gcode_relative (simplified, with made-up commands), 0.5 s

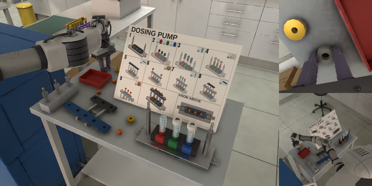R 895 28 15, -1 -2 -100, -97 23 0, 27. Base. Camera 167 -597 579, 68 41 -61, 50 -86 -1

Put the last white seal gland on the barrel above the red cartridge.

G91 G1 X-3.8 Y-3.3 Z26.4 A0.0 B0.0 C0.0 S18.5
